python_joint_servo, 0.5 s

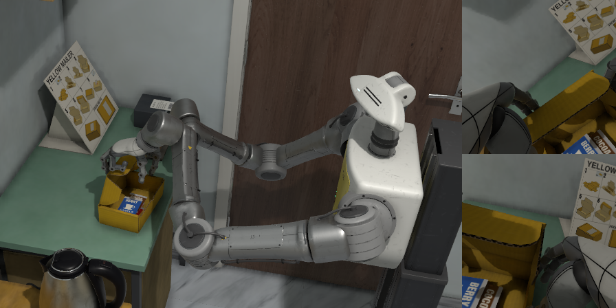R joints 35 24 -14 102 23 -90 54, 717 -231 80, 5 34 -94, 95 -31 -6, 45, tips 14 21 134, 27 84 135, 7 79 135, -11 45 66. L joints 68 13 -50 86 28 -92 61, 726 -82 172, 5 -1 -100, -99 12 -5, 85, tips 10 -1 134, 26 -102 135, 7 -102 136, -11 -44 71. Torso joints 617. Base. Camera 273 1370 1347, 9 -81 -58, -98 -16 8
right.servo_j([0.606, 0.425, -0.241, 1.780, 0.409, -1.572, 0.935])
right.gripper.move(0.045)
right.move_thumb(0.014, 0.021, 0.134)
right.move_index(0.027, 0.084, 0.135)
right.move_middle(0.007, 0.079, 0.135)
right.move_ring(-0.011, 0.045, 0.066)
left.servo_j([1.191, 0.220, -0.871, 1.497, 0.494, -1.599, 1.059])
left.gripper.move(0.085)
left.move_thumb(0.010, -0.001, 0.134)
left.move_index(0.026, -0.102, 0.135)
left.move_middle(0.007, -0.102, 0.136)
left.move_ring(-0.011, -0.044, 0.071)
torso.move(0.617)
base.move(0.000, 0.000, 0.000)

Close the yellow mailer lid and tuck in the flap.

right.servo_j([0.592, 0.419, -0.253, 1.760, 0.404, -1.550, 0.928])
right.gripper.move(0.030)
right.move_thumb(0.014, 0.024, 0.134)
right.move_index(0.026, 0.080, 0.135)
left.servo_j([1.221, 0.227, -0.859, 1.499, 0.731, -1.738, 1.080])
left.gripper.move(0.083)
left.move_thumb(0.011, -0.001, 0.134)
left.move_index(0.026, -0.101, 0.135)
left.move_middle(0.007, -0.101, 0.135)
left.move_ring(-0.011, -0.044, 0.072)
